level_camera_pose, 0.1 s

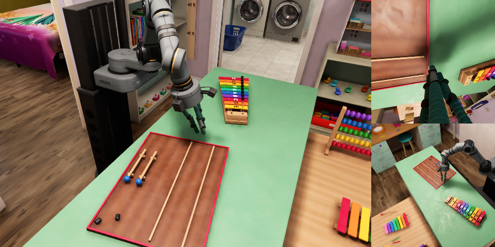R 69 596 802, 33 94 7, -44 9 89, 21. Base. Camera 665, 1 58 81, 100 -2 0
R517649451533594507456509589021 B500500500

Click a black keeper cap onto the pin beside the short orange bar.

R508650440524597507465502594021
